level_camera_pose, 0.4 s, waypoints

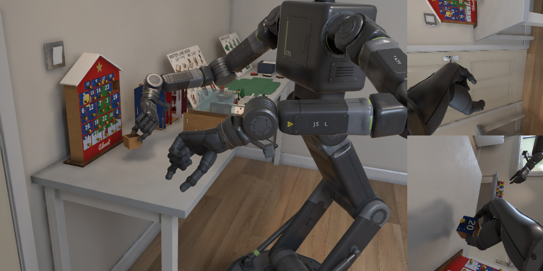R -223 505 1307, -57 70 -42, 60 1 -80, 24, tips 15 19 124, 14 72 125, 6 44 68, -10 40 61, -21 39 55. L -45 388 752, -58 71 -40, 57 1 -82, 28, tips 15 -17 124, 15 -76 125, 6 -44 74, -10 -40 66, -22 -39 59. Base. Camera 587, 1 35 94, 100 -3 0
R444626577443570458560501420024t500500500i500500500m500500500r500500500l500500500 L489597438442571460557501418028t500500500i500500500m500500500r500500500l500500500 B500500500

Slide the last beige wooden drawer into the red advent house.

R445600592428567482526501403009t502526494i504475493m500500496r500501496l500501497 L489597438442571460557500418028t500501500
